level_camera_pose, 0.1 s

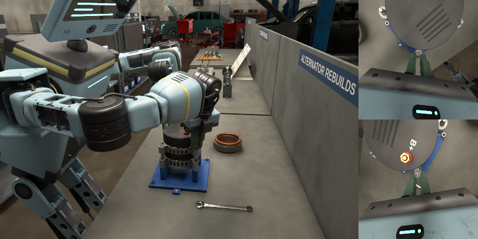R 48 396 748, -10 98 19, 88 0 48, 12. L -53 396 892, 10 98 -18, -87 0 -49, 12. Base. Camera 1397, -1 38 92, 100 2 0
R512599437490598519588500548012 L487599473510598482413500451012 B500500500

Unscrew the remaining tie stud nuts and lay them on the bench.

R513599438484598513559499581000 L486599472517598488441500419000
